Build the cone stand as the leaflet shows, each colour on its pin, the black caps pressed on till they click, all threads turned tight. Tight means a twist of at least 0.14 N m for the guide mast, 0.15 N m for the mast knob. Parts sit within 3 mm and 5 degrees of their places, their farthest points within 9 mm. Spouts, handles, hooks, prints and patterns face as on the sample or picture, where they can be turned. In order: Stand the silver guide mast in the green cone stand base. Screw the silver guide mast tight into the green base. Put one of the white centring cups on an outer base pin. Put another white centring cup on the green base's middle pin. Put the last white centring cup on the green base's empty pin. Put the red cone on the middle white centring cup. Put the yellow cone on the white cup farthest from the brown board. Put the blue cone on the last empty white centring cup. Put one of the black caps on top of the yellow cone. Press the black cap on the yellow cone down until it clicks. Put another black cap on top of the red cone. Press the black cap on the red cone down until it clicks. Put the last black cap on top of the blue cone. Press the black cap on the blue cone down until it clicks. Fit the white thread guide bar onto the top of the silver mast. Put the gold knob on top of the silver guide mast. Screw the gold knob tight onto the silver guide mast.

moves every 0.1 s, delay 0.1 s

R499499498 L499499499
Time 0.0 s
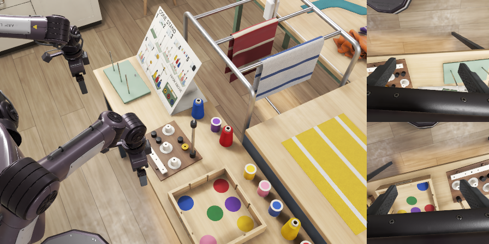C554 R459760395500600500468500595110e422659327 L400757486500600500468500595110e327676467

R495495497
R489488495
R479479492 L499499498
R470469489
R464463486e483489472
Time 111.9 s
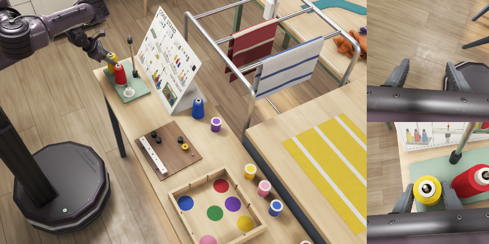C554 R411813571555581523538500407046e415705521 L280804623531591528567500426064e226676581

hold
hold
R500500498500500501518
hold
hold
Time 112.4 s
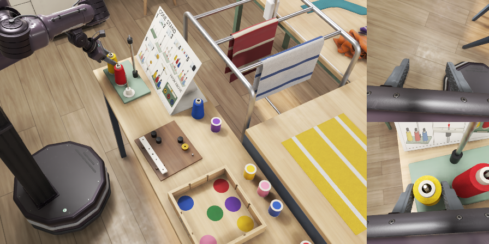C554 R411813571554581523538500407046e416705521 L280804623531591528567500426064e226676581

hold
hold
hold
hold
hold
R500489499
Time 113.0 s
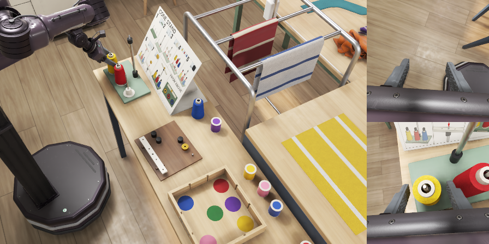C554 R411813571554581523538500407064e416705521 L280804623531591528567500426064e226676581

R501477499500500500504
R505463496500499500500
R510454492500498500500
R520451486500495499500
R529453480500493499500
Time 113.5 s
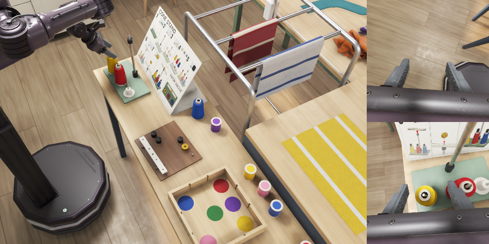C554 R415793568554581525542500409068e425691515 L280804623531591528567500426064e226676581

R532455478500492500500e529458458
R533457477500492500500e525459452
R532456478500492500500
R532456478500492500500
R534459477500492500500
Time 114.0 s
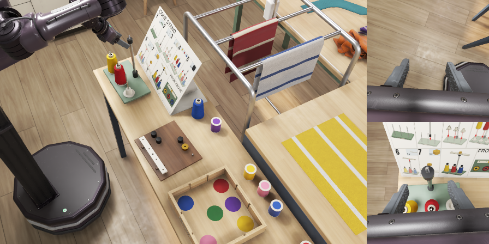C554 R433768556549581533555500417068e439670485 L280804623531591528567500426064e226676581

R537464474500492500500
R542477471500491500500
R546492469500491500500e500526423
R548505467500491500500e494536428
R548513467500491500500e488533441
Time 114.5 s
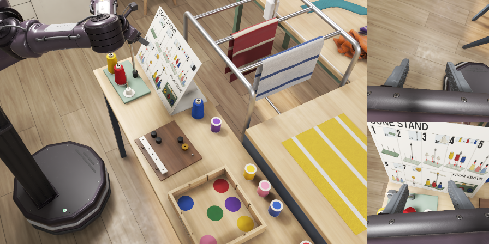C554 R457759541542581541568501427068e439676444 L280804623531591528567500426064e226676581

R548515468500492499500e486526455
R547515468500492499500
R546515468500491499500
R546516468500491500500
R546515468500492500500
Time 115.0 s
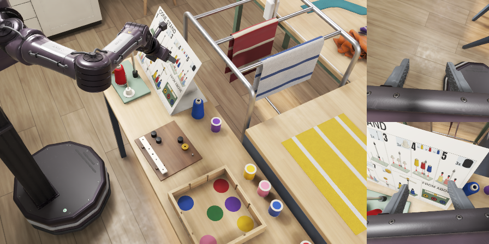C554 R483768524536581547579501439068e432686426 L280804623531591528567500426064e226676581

R546516468500492499500
R545517469500492499500
R543520470500492500500
R535530475500493500500e510511519
R526542481500494499500e513517523
